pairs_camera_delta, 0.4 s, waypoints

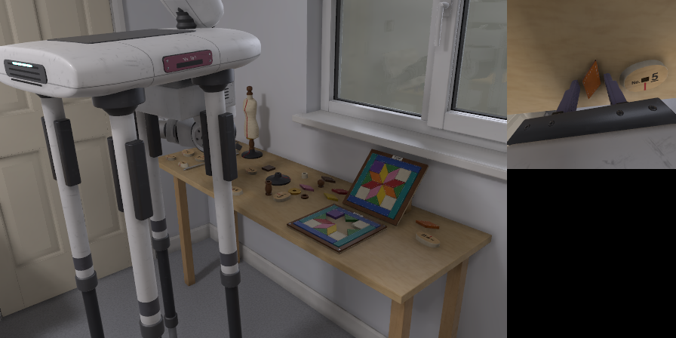R -129 51 1870, 4 93 37, 69 24 -69, 45. Base. Camera 741, -4 -93 -36

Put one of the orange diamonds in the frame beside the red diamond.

position x=+0 y=-1 z=+0 grip=-18 | base forward=+0 left=+0 turn_left=+0.0
